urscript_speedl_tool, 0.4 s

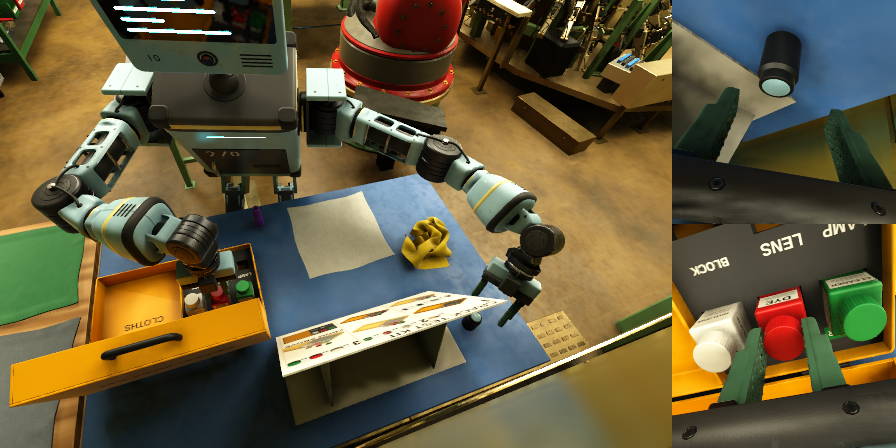R -236 725 341, 0 100 -3, 96 1 28, 29. L 404 728 310, -33 85 -41, 78 0 -63, 69. Base. Camera 812, 5 80 60, 100 -6 0

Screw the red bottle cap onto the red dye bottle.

speedl(in_tool([0.001, 0.000, 0.001, 0.00, 0.00, 1.50]), a=5) # right
rq_move(254) # right
speedl(in_tool([0.000, 0.000, 0.000, 0.00, 0.00, 0.00]), a=5) # left
rq_move(95) # left
set_base([0.000, 0.000, 0.000])
